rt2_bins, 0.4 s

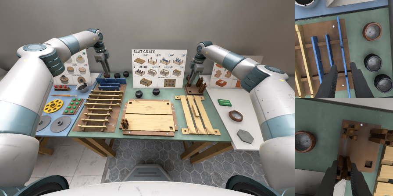R 766 -350 70, -1 0 -100, -100 3 1, 27. L 810 316 124, 0 0 -100, 100 -3 0, 30. Base. Head 0 49. Camera 136 0 583, 66 0 -75, 0 -100 0

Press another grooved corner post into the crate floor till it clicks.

0 124 138 169 128 128 128 254 128 128 128 128 128 128 196 128 128 128 128 128
